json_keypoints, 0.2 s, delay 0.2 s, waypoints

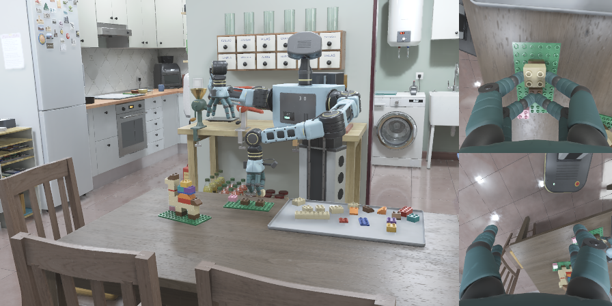R 292 -320 333, 0 0 -100, 0 100 0, 112, tips 19 -66 131, 19 66 131, -19 66 131, -19 -66 131. L 482 46 68, 0 1 -100, 92 40 0, 24, tips 19 19 130, 19 -21 131, -19 -5 126, -19 4 125. Camera 1880 1183 609, -72 -66 -21, -67 74 -2
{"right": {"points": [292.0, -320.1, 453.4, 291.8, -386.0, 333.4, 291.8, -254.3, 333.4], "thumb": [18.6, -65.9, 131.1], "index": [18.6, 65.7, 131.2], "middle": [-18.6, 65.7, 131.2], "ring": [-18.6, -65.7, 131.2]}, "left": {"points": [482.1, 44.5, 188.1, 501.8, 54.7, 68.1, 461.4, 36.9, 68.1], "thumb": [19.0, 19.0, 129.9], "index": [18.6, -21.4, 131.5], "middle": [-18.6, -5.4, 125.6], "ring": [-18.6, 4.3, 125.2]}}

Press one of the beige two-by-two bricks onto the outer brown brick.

{"right": {"points": [292.0, -318.5, 453.9, 290.9, -384.5, 334.0, 292.5, -252.8, 333.8], "thumb": [18.6, -65.8, 131.2]}, "left": {"points": [483.8, 43.4, 176.2, 498.3, 49.8, 56.3, 470.4, 37.9, 56.1], "thumb": [18.6, -10.4, 113.9], "index": [19.6, 24.6, 100.0], "middle": [-18.6, 20.9, 105.7], "ring": [-18.6, -21.7, 106.1]}}
